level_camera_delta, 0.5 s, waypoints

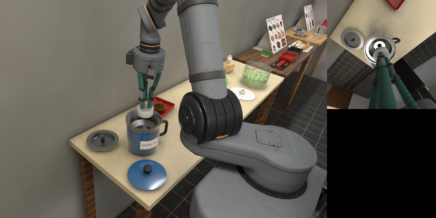R -15 462 736, 0 100 1, 65 -1 76, 16. Base. Camera 1462, 6 54 84, 99 -11 0

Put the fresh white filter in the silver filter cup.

R499543500500500500484
